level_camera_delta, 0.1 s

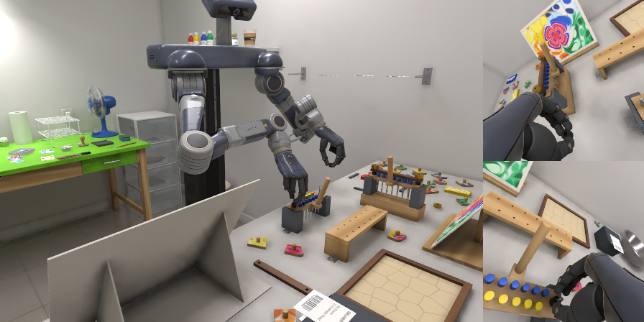R 167 399 910, 0 100 0, 45 0 -89, 13, tips 14 31 124, 23 56 124, 6 62 126, -10 42 60, -22 40 54. L 332 357 1127, 0 100 0, -87 0 49, 8, tips 16 -37 123, 23 -60 125, 6 -60 125, -10 -43 56, -22 -42 51. Base. Camera 509, 0 29 96, 100 1 0

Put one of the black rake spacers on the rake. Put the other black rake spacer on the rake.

R495469496500498500507t501498500i500508501m500503500r500500502l501499502 L498500496500500500492t500496499i500502499m500502499r500500500l500500500 B500500500
